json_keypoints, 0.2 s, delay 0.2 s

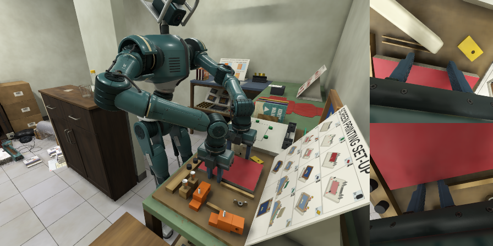R 467 -283 26, 1 9 -100, 100 1 1, 24. L 493 -123 40, 0 9 -100, 100 1 0, 64. Base. Camera 649 -723 450, -52 74 -42, 82 57 -1
{"right": {"points": [465.9, -293.7, 145.4, 444.6, -283.1, 25.7, 489.0, -282.6, 26.1]}, "left": {"points": [492.6, -133.7, 159.1, 535.0, -122.9, 39.6, 450.5, -123.6, 39.4]}, "base": [0.0, 0.0, 0.000]}

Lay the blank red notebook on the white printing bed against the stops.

{"right": {"points": [465.4, -288.5, 161.5, 444.5, -275.9, 42.0, 488.8, -275.1, 42.5]}, "left": {"points": [490.1, -136.2, 175.1, 532.8, -127.0, 55.6, 448.5, -128.2, 55.2]}, "base": [0.0, -0.1, 0.000]}
